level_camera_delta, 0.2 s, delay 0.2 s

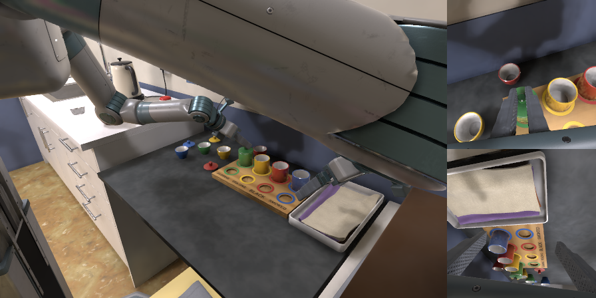R 243 418 575, -25 80 54, -91 0 -43, 128. L 68 447 916, 59 71 39, 55 0 -84, 15. Base. Camera 1331, -2 45 89, 100 4 0

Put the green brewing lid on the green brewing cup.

R500500500 L500501500500500500521 B500500500
